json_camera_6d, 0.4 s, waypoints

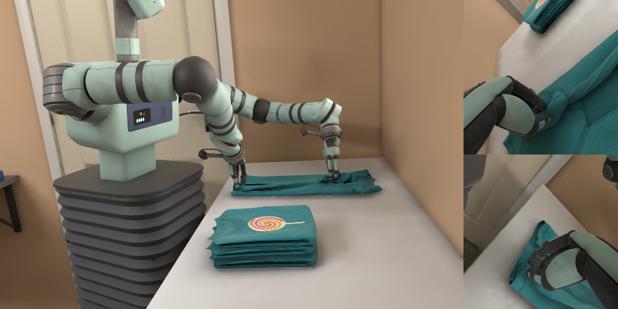R 22 95 1168, 10 97 24, 34 -26 90, 0, tips 16 34 103, 23 46 104, 4 47 104. L 299 65 1136, 10 96 25, 4 -25 97, 0, tips 12 -37 102, 17 -49 105, 4 -48 104. Base. Camera 391, -9 -97 -23
{"right": {"position": [0.022, 0.095, 1.168], "rotation": [-0.936, 0.007, 0.351, 0.337, -0.261, 0.905], "gripper": 0.000, "thumb": [0.016, 0.034, 0.103], "index": [0.023, 0.046, 0.104], "middle": [0.004, 0.047, 0.104]}, "left": {"position": [0.299, 0.065, 1.136], "rotation": [-0.995, 0.083, 0.063, 0.040, -0.250, 0.967], "gripper": 0.000, "thumb": [0.012, -0.037, 0.102], "index": [0.017, -0.049, 0.105], "middle": [0.004, -0.048, 0.104]}, "base": [0.000, 0.000, 0.000]}

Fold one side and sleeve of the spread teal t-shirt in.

{"right": {"position": [0.023, 0.091, 1.173], "rotation": [-0.935, -0.002, 0.356, 0.339, -0.305, 0.890], "gripper": 0.017, "thumb": [0.013, 0.025, 0.104], "index": [0.017, 0.053, 0.105], "middle": [0.004, 0.053, 0.105]}, "left": {"position": [0.300, 0.062, 1.141], "rotation": [-0.993, 0.093, 0.066, 0.037, -0.286, 0.957], "gripper": 0.018, "thumb": [0.013, -0.023, 0.105], "index": [0.018, -0.053, 0.106], "middle": [0.004, -0.053, 0.105]}, "base": [0.000, 0.000, 0.000]}
